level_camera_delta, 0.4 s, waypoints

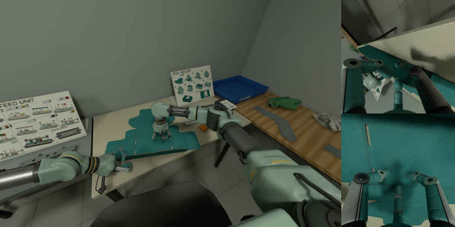R -59 593 464, -1 100 5, -96 -3 27, 40, tips 0 -28 146, 17 21 146, -24 14 147. L -204 551 266, 60 71 37, -59 70 -39, 9, tips 0 0 147, 16 -9 108, -17 -9 108. Base. Camera 1411, 0 65 76, 100 0 0

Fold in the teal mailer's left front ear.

R501512499500501500512t500493502i504510503m500500500 L465511503509509487501t500500500i500500500m500500500 B500500500
